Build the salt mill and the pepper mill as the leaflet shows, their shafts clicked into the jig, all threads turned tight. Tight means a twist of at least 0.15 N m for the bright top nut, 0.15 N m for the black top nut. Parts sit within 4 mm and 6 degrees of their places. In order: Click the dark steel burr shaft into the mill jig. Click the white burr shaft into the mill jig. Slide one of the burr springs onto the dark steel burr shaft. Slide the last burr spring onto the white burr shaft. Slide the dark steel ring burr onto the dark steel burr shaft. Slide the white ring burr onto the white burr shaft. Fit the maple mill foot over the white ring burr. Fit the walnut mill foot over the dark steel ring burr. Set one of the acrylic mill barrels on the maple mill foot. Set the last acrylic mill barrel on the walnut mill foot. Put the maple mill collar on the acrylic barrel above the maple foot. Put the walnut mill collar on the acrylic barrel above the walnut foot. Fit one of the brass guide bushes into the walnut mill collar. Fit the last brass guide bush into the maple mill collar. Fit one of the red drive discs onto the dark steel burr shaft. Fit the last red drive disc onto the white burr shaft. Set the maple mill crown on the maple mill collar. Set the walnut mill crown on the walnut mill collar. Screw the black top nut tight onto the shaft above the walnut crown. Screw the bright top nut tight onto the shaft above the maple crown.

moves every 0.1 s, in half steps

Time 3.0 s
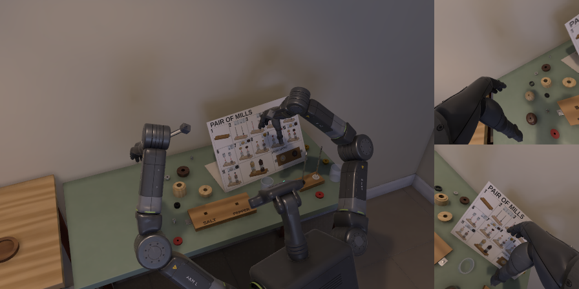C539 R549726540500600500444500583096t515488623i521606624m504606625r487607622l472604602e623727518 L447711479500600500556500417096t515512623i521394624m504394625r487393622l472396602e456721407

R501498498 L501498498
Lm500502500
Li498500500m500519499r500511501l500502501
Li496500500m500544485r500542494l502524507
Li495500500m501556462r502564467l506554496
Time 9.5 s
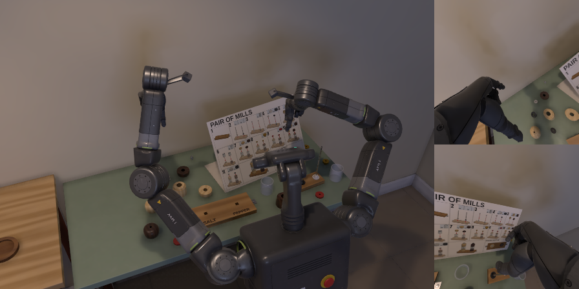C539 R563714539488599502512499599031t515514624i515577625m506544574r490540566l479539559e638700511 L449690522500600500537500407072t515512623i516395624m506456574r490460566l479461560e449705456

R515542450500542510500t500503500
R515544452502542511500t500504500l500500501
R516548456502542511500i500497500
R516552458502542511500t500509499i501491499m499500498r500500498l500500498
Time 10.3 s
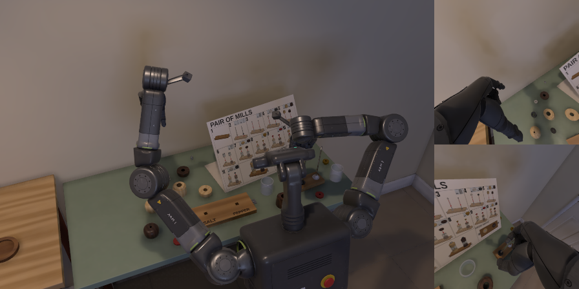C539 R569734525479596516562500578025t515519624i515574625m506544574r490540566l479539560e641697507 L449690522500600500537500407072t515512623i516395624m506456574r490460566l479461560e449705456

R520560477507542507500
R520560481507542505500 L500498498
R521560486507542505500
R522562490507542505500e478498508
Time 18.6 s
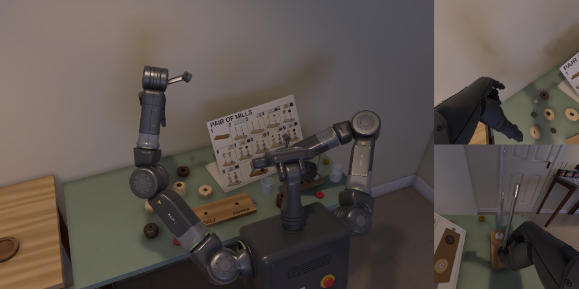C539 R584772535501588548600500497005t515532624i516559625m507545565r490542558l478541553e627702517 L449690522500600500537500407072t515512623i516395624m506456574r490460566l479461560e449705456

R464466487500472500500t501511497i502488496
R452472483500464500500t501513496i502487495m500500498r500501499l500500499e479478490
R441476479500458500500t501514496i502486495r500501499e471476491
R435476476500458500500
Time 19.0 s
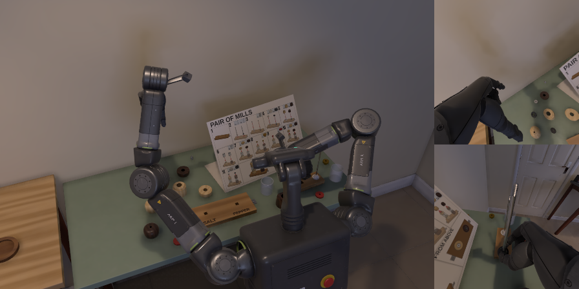C539 R575767532491588547598500518004t515533624i516559625m507545563r490543556l478541551e624698515 L449690522500600500537500407072t515512623i516395624m506456574r490460566l479461560e449705456

R432478473500456500500
R430480473500456500500
R426484470500456500500
R425486468500458500500
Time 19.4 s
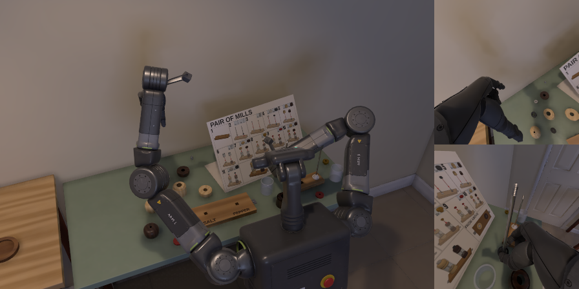C539 R561763527479588543589500545004t515533624i516559626m507545563r490543556l478541551e617695514 L449690522500600500537500407072t515512623i516395624m506456574r490460566l479461560e449705456

R425490468500458502500e456488494
R425492468500458502500
R425494468502458502500
R425500466500456500500
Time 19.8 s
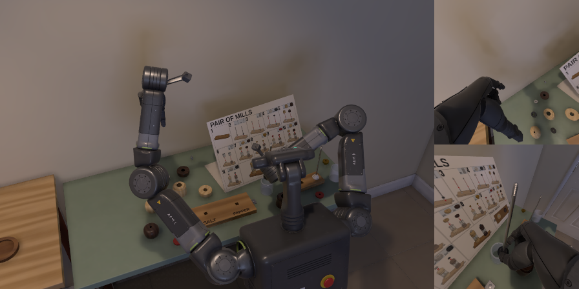C539 R546762521468588535574500568004t515533624i516559626m507545563r490543556l478541551e609693513 L449690522500600500537500407072t515512623i516395624m506456574r490460566l479461560e449705456

R427504468500456500500
R431506469500456500500
R434512469500458502500e471508505
R438516470500458502500
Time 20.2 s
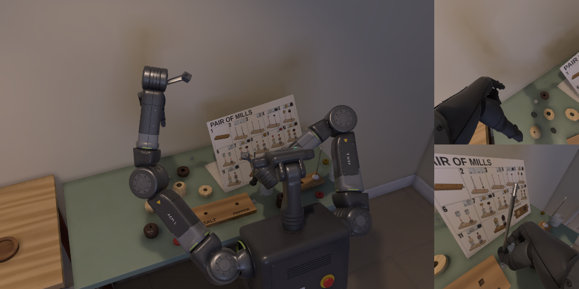C539 R531764514459588525552500586004t515533624i516559626m507545563r490543556l478541551e601694514 L449690522500600500537500407072t515512623i516395624m506456574r490460566l479461560e449705456

R444522473500458502500t500512496
R450528474500458500500t501513496i503485495
R457534478500458500500
R465538481500462500500
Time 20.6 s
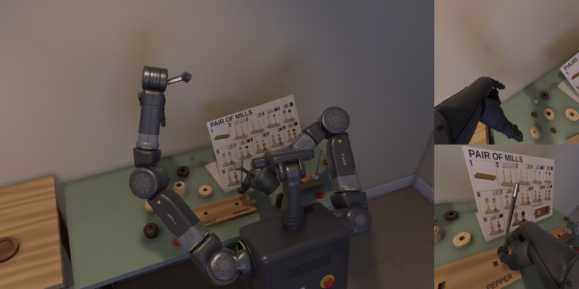C539 R521769509455588513526500596004t515533624i517559626m507545563r490543556l478541551e597698516 L449690522500600500537500407072t515512623i516395624m506456574r490460566l479461560e449705456

R476540485500472502500i502485494
R487538492500482502500
R495530495t500509497i501489496l501501500
R500518498t500505499i500493498
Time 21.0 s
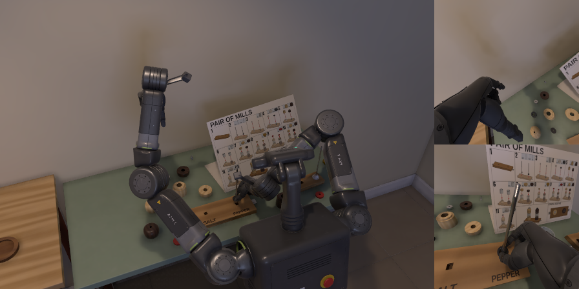C539 R517777507453588506512500599004t515533624i517559626m507545563r490543556l478542551e595703520 L449690522500600500537500407072t515512623i516395624m506456574r490460566l479461560e449705456

R502508498m500500501r500500501l501500501
hold
R502500498m500500502r500499501
hold
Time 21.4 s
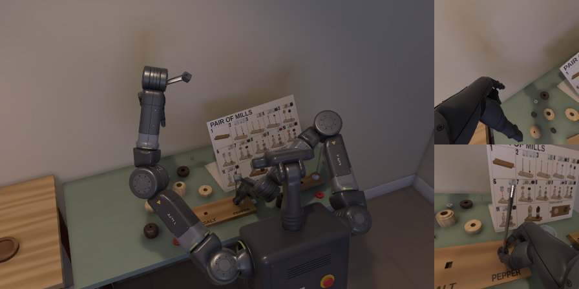C539 R517778507453588506512500599005t515532625i516559626m507545564r490543557l478542552e594704520 L449690522500600500537500407072t515512623i516395624m506456574r490460566l479461560e449705456

hold
hold
hold
hold
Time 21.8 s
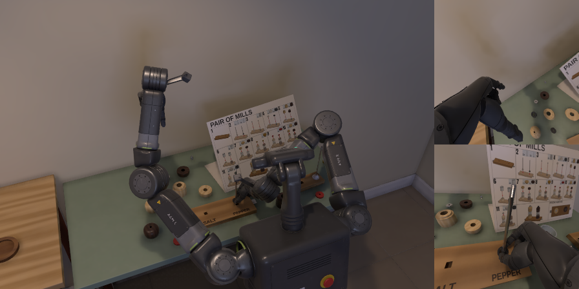C539 R517778507453588506512500599005t515532625i516559626m507545565r490542557l478541552e594704520 L449690522500600500537500407072t515512623i516395624m506456574r490460566l479461560e449705456

R504496501
hold
hold
hold
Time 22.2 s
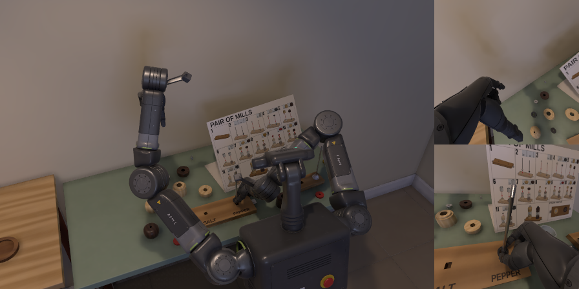C539 R517778507453588506512500599005t515532625i516559626m507545565r490542557l478541552e594704520 L449690522500600500537500407072t515512623i516395624m506456574r490460566l479461560e449705456

R502498498
R505500497504498501500e497494495
R505502495508498501500
R505504495509500504500
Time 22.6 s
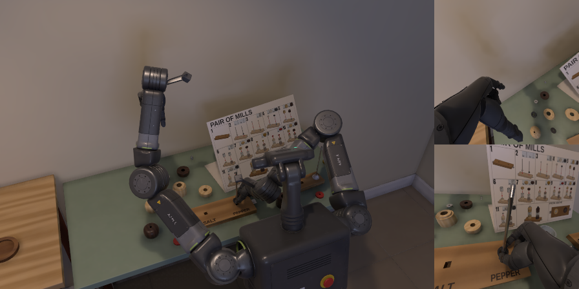C539 R517779507452587507512498599005t515532625i516559626m507545565r490542557l478541552e594703519 L449690522500600500537500407072t515512623i516395624m506456574r490460566l479461560e449705456

R505506497507500503500
R505508497504500501500
R504508499
R502508498
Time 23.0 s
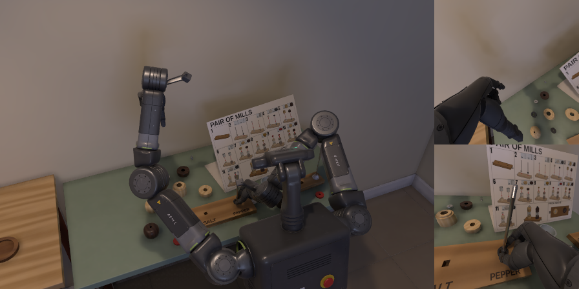C539 R518780507451587510512495599005t515532625i516559626m507545565r490542557l478541552e591704519 L449690522500600500537500407072t515512623i516395624m506456574r490460566l479461560e449705456

R502508500
R502508498
R502508500
R502508498
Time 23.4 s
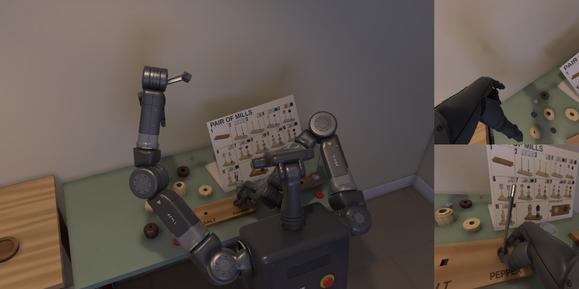C539 R518782507451587510512495599004t515533624i516557625m507545565r490542557l478541552e590705520 L449690522500600500537500407072t515512623i516395624m506456574r490460566l479461560e449705456

R502498498t500508498i501494498r500500501
Rt500509498i501493498r500501500
Rm500500499
hold
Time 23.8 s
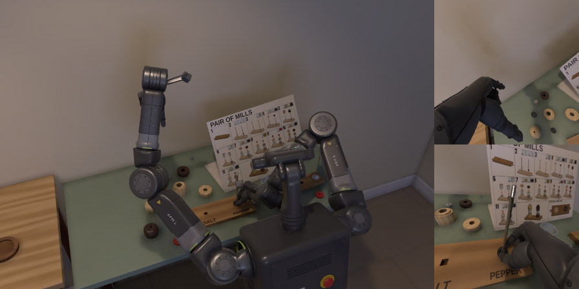C539 R518782507451587510512495599003t515533625i516557626m507545564r490543558l478541552e591705520 L449690522500600500537500407072t515512623i516395624m506456574r490460566l479461560e449705456

Ri501492497r500500499
hold
Rt500507498i501493498
R502500500i501494498
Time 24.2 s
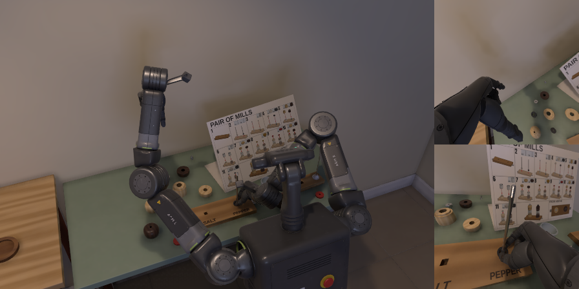C539 R518782507451587510512495599003t515533625i516557625m507545564r490543557l478541552e591705520 L449690522500600500537500407072t515512623i516395624m506456574r490460566l479461560e449705456

R502502500m500500501
R502506500i501493498r500500501
R502510498t500509497i501492497
R502516498t501511497i502491497m500500499r500500499
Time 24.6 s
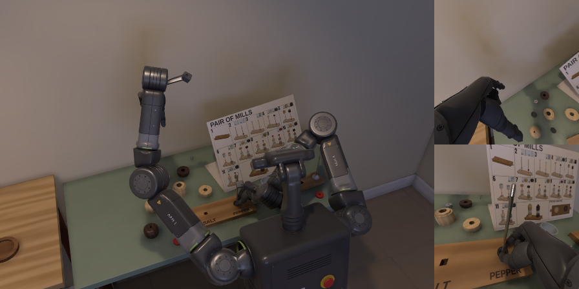C539 R518782507451587510512495599003t516533624i516557625m507545565r490543558l478541552e590705520 L449690522500600500537500407072t515512623i516395624m506456574r490460566l479461560e449705456

R502518498t501512496i502489496l500500499
R502522498t500513496i502488496m500500498
R500526498t500515495i502486495
R500498500500500500500
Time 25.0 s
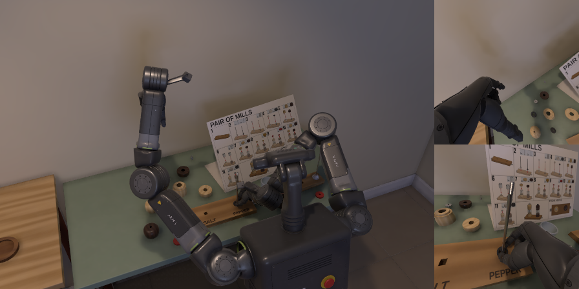C539 R518783507450586511512494599004t516532624i517557625m507545563r490543556l478541551e590706520 L449690522500600500537500407072t515512623i516395624m506456574r490460566l479461560e449705456

R500496500498500498500
hold
Rt502516495
hold
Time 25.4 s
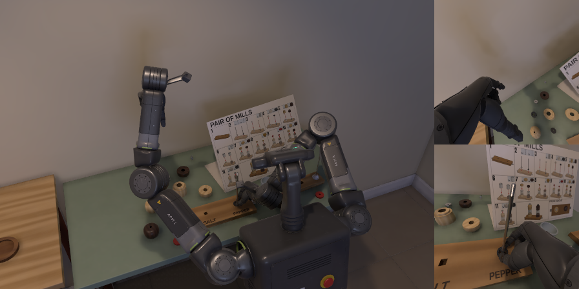C539 R518783507451587510512495599003t515532624i517556625m507545563r490543556l478541551e591706520 L449690522500600500537500407072t515512623i516395624m506456574r490460566l479461560e449705456

hold
R500500498500504500500t501511497i501492497
R500500498500506500500t500502499i500498499
Rt500499500i500501500
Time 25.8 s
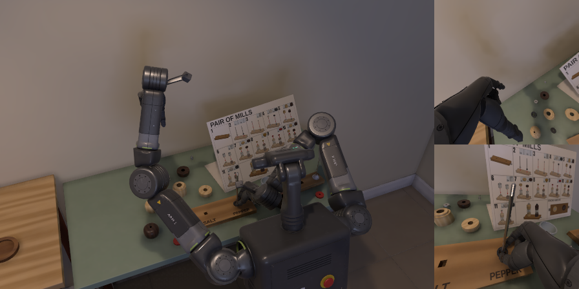C539 R518783507452587512514495599004t515532624i517557625m507545563r490543556l478541551e590706520 L449690522500600500537500407072t515512623i516395624m506456574r490460566l479461560e449705456

R500500498500502500500t500498500i500501500
Rt500498500i500502500
R502498498t500497500i500502500
R507490497t500493500i499508500m500500502r500499502l500499501
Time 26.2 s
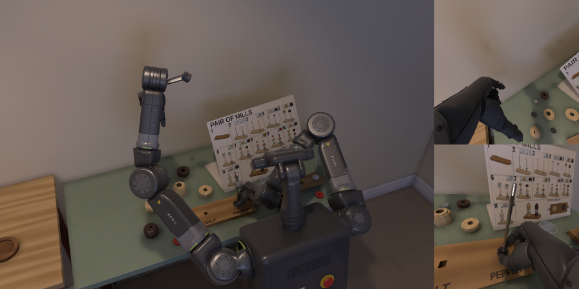C539 R518783507452587512515495599008t515529624i517560625m507545563r490543556l478541551e589706520 L449690522500600500537500407072t515512623i516395624m506456574r490460566l479461560e449705456

R511480496t500488500i499515500m500497504r500499504l500499504
R521462496500498500500t500491500m500500505l500499503
R531448498m499500506r500499506l501499506
R542436506500506500500m499500506r500499505l501499504
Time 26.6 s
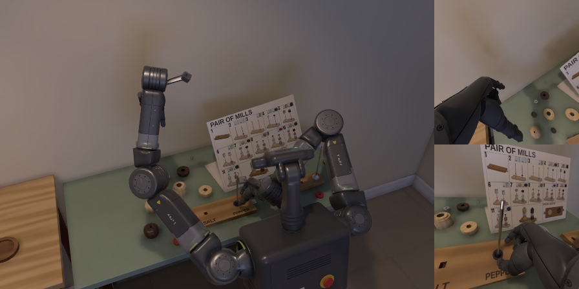C539 R522776507452587511514495599025t515519624i516574625m506544569r490541562l478540556e595702519 L449690522500600500537500407072t515512623i516395624m506456574r490460566l479461560e449705456

R548434515500516498500m500500506r500499505l501499504
R550438526499528496500m500500504r500500502e553464477
R553442534499538496500r500500502
R552452538499542496500r500500501l500500501
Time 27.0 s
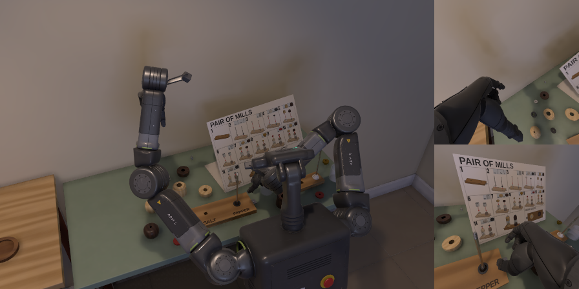C539 R532764512457588520533495594025t515519624i516574625m506544574r490540566l479539559e605696515 L449690522500600500537500407072t515512623i516395624m506456574r490460566l479461560e449705456

R552462536498544498500
R551476534498544498500
R551484532500544498500
R551494530500544498500
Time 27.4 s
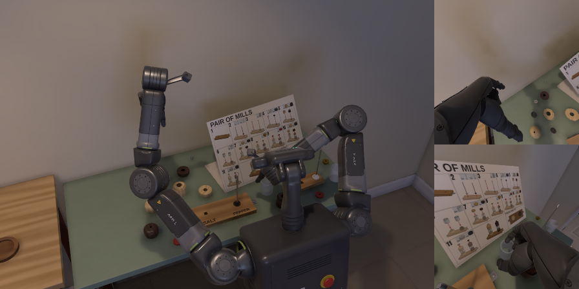C539 R541760519465589530558495581025t515519624i516574625m506544574r490540566l479539560e610693513 L449690522500600500537500407072t515512623i516395624m506456574r490460566l479461560e449705456

R554502528500542500500e507496495
R556510527500542500500e508500500
R558514527502542500500
R560520526502542500500
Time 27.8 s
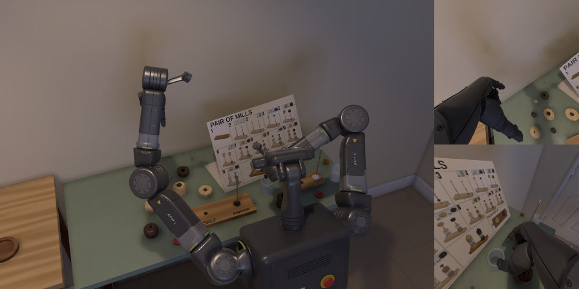C539 R552762525474588539578495562025t515519624i516574625m506544574r490540566l479539560e612693513 L449690522500600500537500407072t515512623i516395624m506456574r490460566l479461560e449705456

R563524524502542500500e512500500
R569526521500542500500e516492491
R575526522500544502500e524496492
R583526522500542502500
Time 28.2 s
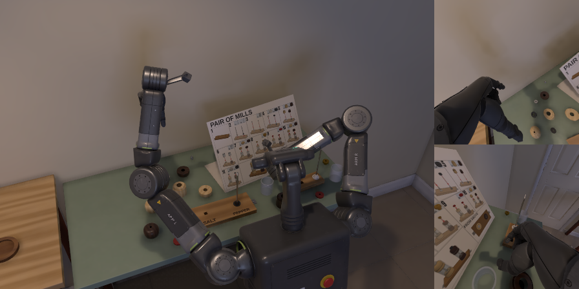C539 R565767530485588545592496538025t515519624i516574625m506544574r490540566l479539560e615693512 L449690522500600500537500407072t515512623i516395624m506456574r490460566l479461560e449705456

R589526523502542502500
R598524522502542502500
R601522523501540504500
R606518520499538504500
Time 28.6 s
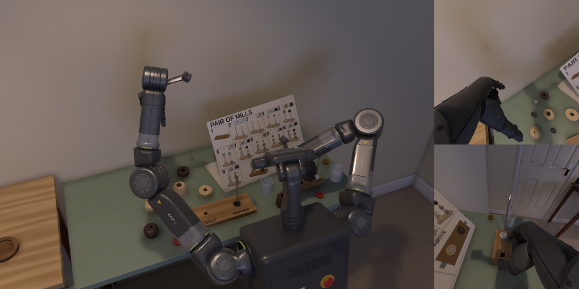C539 R584772535496588548599498513025t515519624i516574625m506544574r490540566l479539560e627698514 L449690522500600500537500407072t515512623i516395624m506456574r490460566l479461560e449705456

R604514519499534504500
R585508514500528502500
R557504509502518502500
R528500503502510500500
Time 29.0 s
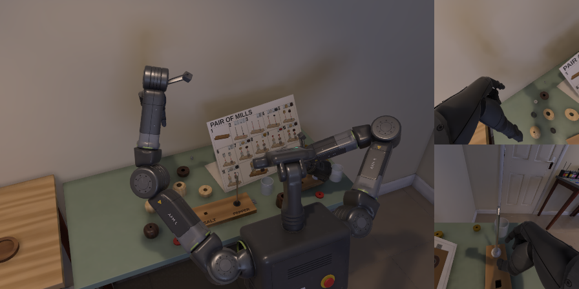C539 R599774538502588548600500496025t515519624i516574625m506544574r490540566l479539560e642704511 L449689522500600500537500407072t515512623i516395624m506456574r490460566l479461560e449705456

R510498502
hold
hold
hold
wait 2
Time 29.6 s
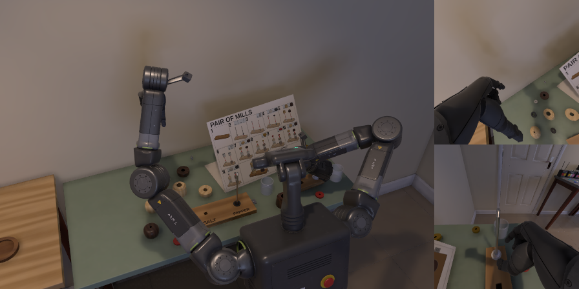C539 R600774538503588548600500495025t515519624i516574625m506544574r490540566l479539560e643705511 L449690522500600500537500407072t515512623i516395624m506456574r490460566l479461560e449705456

R499498496
hold
hold
hold
R499510504t500503500i499498500
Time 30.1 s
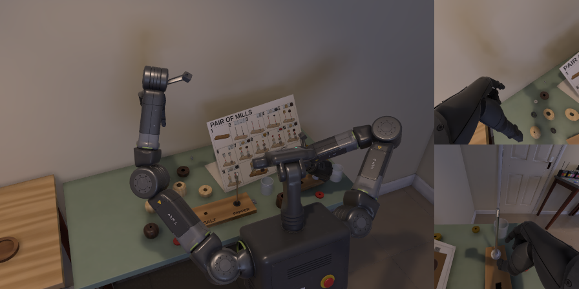C539 R600774538502588548600500495025t515519624i516574625m506544574r490540566l479539560e643705511 L449690522500600500537500407072t515512623i516395624m506456574r490460566l479461560e449705456

R500522512t500505500i499496500
R501534518t500505500
R500538520t500505500i500496500
R501534516t500504500i500495500
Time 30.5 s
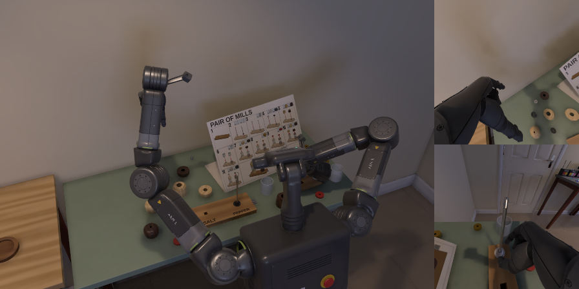C539 R600780541503588548600500495018t515524624i515571625m506544574r490540566l479539560e642708514 L449690522500600500537500407072t515512623i516395624m506456574r490460566l479461560e449705456

R500524512t500504500
R501510506t500504500i500495500
Rt500504500i500495500
R500498498t500504500i500495500
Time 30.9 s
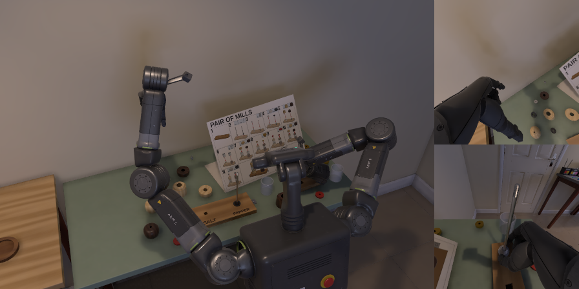C539 R600783543503588548600500495011t515529624i515565625m506544574r490540566l479539560e641710515 L449690522500600500537500407072t515512623i516395624m506456574r490460566l479461560e449705456

Rt500504500i501495500
Rt500504500i501495500
Rt500504500i501495500
Rt500505500i500497500
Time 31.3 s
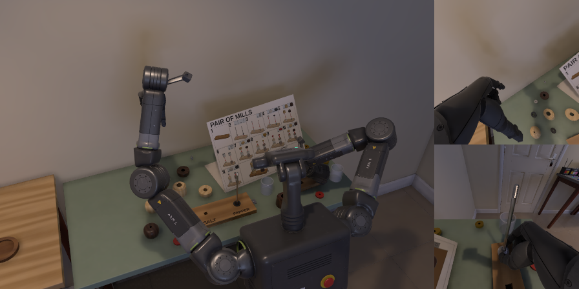C539 R600783543502588548600500495005t516532625i516561626m506544574r490540566l479539560e641710515 L449690522500600500537500407072t515512623i516395624m506456574r490460566l479461560e449705456

Rt500504499i500496499
Rt500509497i501491497m500500498r500500498l500500498
Rt501513495i502485494m500500497r500500497l501500497
Rt501514495m500500497
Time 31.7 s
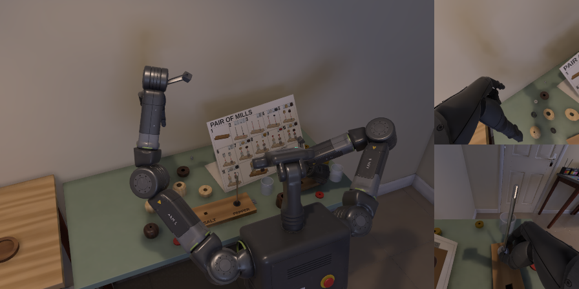C539 R600783543502588548600500495004t515534624i516560626m506544572r490540565l479539558e641710515 L449690522500600500537500407072t515512623i516395624m506456574r490460566l479461560e449705456

R500494498t501515495i503484494m500500497r500500497l501501497
R500488498t500511497i502489497m500500497r500500497
R500478498t500507498i501492498m500500497l500500498
R500466498m500500497r500500497l500500498
